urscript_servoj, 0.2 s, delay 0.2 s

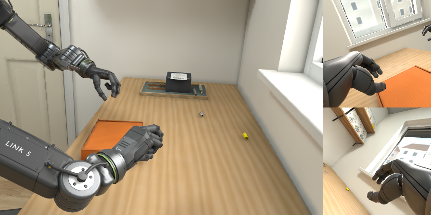R joints 23 66 -44 57 16 61 54, 540 -466 134, 71 50 -50, 41 29 86, 26, tips 13 20 105, 20 59 105, 5 58 105, -8 34 55, -18 33 50. L joints 39 23 -67 113 4 -49 72, 475 -104 134, 21 -56 -80, -86 28 -42, 18, tips 12 -24 105, 20 -54 105, 5 -54 105, -8 -34 56, -18 -33 50. Torso joints 699. Base. Camera 405 -1030 443, 24 91 -35, 97 -24 5
servoj([0.4031, 1.1592, -0.7607, 0.9930, 0.2778, 1.0680, 0.9466]) # right
rq_move(173) # right
set_thumb([0.013, 0.020, 0.105]) # right
set_index([0.020, 0.059, 0.105]) # right
set_middle([0.005, 0.058, 0.105]) # right
set_ring([-0.008, 0.034, 0.055]) # right
set_little([-0.018, 0.033, 0.050]) # right
servoj([0.6759, 0.4026, -1.1756, 1.9741, 0.0683, -0.8511, 1.2539]) # left
rq_move(198) # left
set_thumb([0.012, -0.024, 0.105]) # left
set_index([0.020, -0.054, 0.105]) # left
set_middle([0.005, -0.054, 0.105]) # left
set_ring([-0.008, -0.034, 0.056]) # left
set_little([-0.018, -0.033, 0.050]) # left
set_torso([0.699])
set_base([0.000, 0.000, 0.0000])

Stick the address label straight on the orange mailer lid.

servoj([0.3956, 1.1649, -0.7574, 1.0020, 0.2842, 1.0663, 0.9420]) # right
rq_move(172) # right
servoj([0.6736, 0.4035, -1.1756, 1.9802, 0.0648, -0.8546, 1.2547]) # left
set_thumb([0.012, -0.024, 0.104]) # left
set_middle([0.005, -0.055, 0.105]) # left
set_base([0.050, 0.080, 0.2344])
